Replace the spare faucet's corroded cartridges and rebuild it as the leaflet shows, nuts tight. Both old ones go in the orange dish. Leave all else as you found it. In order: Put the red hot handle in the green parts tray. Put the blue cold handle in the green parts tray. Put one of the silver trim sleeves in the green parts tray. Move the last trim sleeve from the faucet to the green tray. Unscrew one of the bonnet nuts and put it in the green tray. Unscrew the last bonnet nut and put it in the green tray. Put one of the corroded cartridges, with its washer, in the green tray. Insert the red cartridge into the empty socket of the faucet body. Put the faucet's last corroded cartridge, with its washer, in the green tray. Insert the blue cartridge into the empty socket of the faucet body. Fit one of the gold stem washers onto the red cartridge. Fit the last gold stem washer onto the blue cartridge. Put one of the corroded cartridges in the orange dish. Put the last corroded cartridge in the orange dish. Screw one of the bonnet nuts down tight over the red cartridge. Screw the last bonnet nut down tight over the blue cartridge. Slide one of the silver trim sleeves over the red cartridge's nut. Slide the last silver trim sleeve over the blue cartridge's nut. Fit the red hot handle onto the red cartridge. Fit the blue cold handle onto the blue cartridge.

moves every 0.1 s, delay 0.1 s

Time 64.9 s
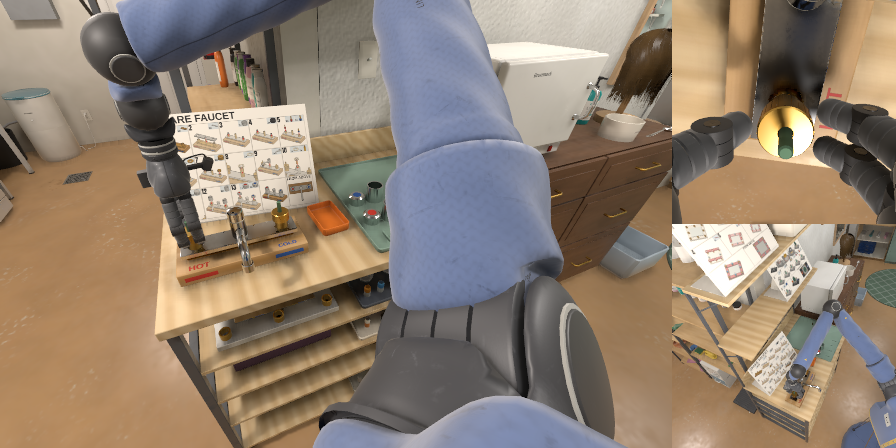C537 R420603379500600500539500408046t500465677i515533678m485534678e522480396 E444537

R500499498500548500500
R501499498500547500500e501510506
R501498498500547500500
R501499499500547500500e501510506
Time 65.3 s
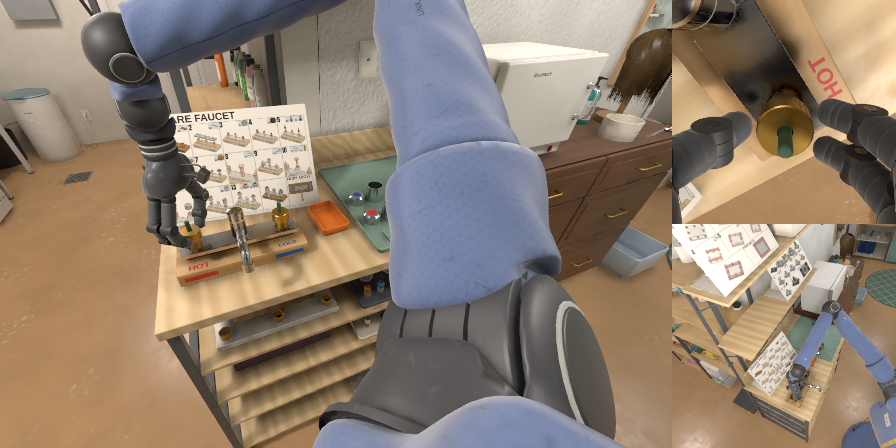C537 R420603379499600500468500405046t500465677i515533678m485534678e523483398 E444537

R500498499500546500500
R500498498499547500500e500510505
R501498498499547500500
R501499498500547500500e501510506
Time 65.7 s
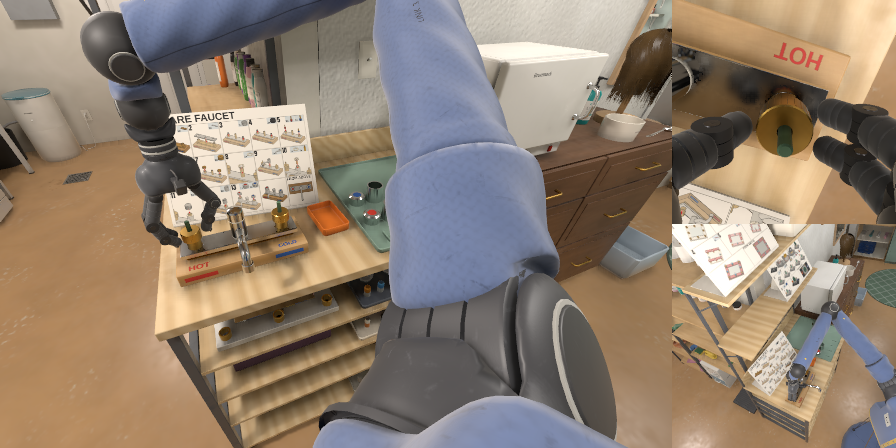C537 R420603379500600500414499448046t500465677i515533678m485534678e523486400 E444537

R500499498500547500500
R500499498500547500500
R500498498500547500500e500509504
R500498498500547500500
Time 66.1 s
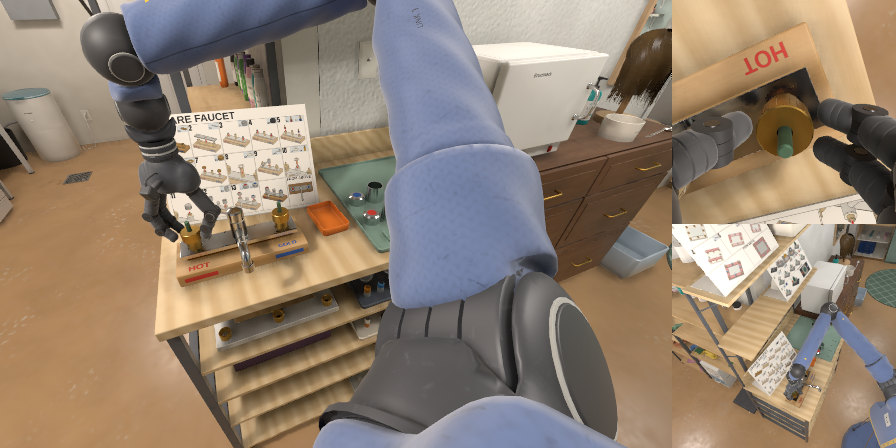C537 R420603379500600500401500516046t500465677i515533678m485534678e523488401 E444537

R500499499500544500500
R500499499500527500500
R500499498500509500500
hold
